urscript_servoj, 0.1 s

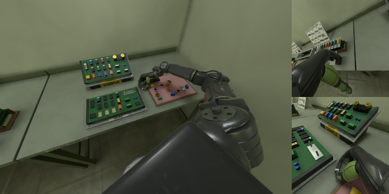R joints 45 63 -54 76 116 -49 -14, 521 -332 4, -13 55 -83, 97 24 0, 17, tips 14 25 124, 15 70 125, 6 45 65, -10 42 58, -22 41 53. L joints 66 73 -33 116 71 -99 42, 438 379 263, -1 0 -100, -98 -20 1, 96, tips 15 12 123, 21 -106 124, 4 -106 125, -13 -107 122, -28 -104 102. Torso joints 372. Base. Head -36 51. Camera 83 -46 523, 51 -38 -77, -59 -80 0
servoj([0.7862, 1.1042, -0.9502, 1.3202, 2.0264, -0.8477, -0.2492]) # right
rq_move(210) # right
set_thumb([0.014, 0.025, 0.124]) # right
set_index([0.015, 0.070, 0.125]) # right
set_middle([0.006, 0.045, 0.065]) # right
set_ring([-0.010, 0.042, 0.058]) # right
set_little([-0.022, 0.041, 0.053]) # right
servoj([1.1581, 1.2816, -0.5698, 2.0183, 1.2371, -1.7206, 0.7408]) # left
rq_move(0) # left
set_thumb([0.015, 0.012, 0.123]) # left
set_index([0.021, -0.106, 0.124]) # left
set_middle([0.004, -0.106, 0.125]) # left
set_ring([-0.013, -0.107, 0.122]) # left
set_little([-0.028, -0.104, 0.102]) # left
set_torso([0.372])
set_base([0.000, 0.000, 0.0000])
set_head([-0.6369, 0.8841])

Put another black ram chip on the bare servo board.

rq_move(198) # right
set_thumb([0.014, 0.021, 0.124]) # right
set_index([0.015, 0.074, 0.125]) # right
set_middle([0.006, 0.045, 0.064]) # right
set_ring([-0.010, 0.043, 0.058]) # right
set_little([-0.022, 0.042, 0.052]) # right
set_base([0.000, 0.000, -0.0001])
